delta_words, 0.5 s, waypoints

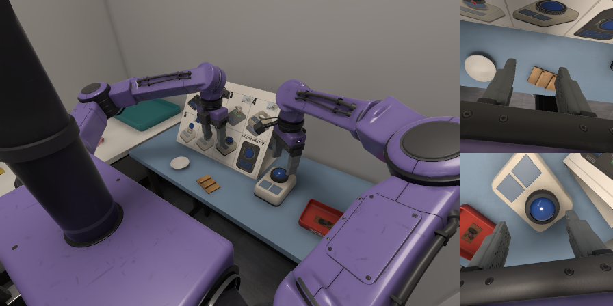R 158 432 513, 0 100 0, -33 0 94, 76. L -63 417 623, 0 100 0, 77 0 -64, 54. Base. Camera 1348, -1 61 79, 100 2 0

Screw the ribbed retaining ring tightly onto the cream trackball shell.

R right 23 up 49 near 68 tipaway 0 L near 1 tipaway 0 B500500500
